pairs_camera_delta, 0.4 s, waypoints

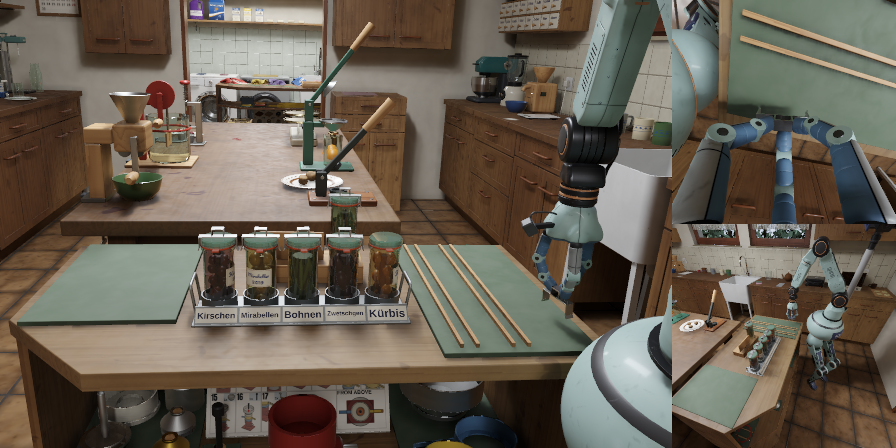R 390 107 970, -3 95 31, 18 -30 94, 12, tips 0 -21 146, 15 10 146, -3 2 145. Base. Camera 465, 3 -95 -30

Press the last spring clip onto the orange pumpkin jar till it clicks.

position x=-96 y=-61 z=+13 rotation rx=+0.8 ry=-22.3 rz=-7.4 grip=-12 thumb thumb_x=+0 thumb_y=+8 thumb_z=-3 index index_x=-7 index_y=-7 index_z=-4 middle middle_x=+5 middle_y=-3 middle_z=-3 | base forward=+0 left=+0 turn_left=+0.0
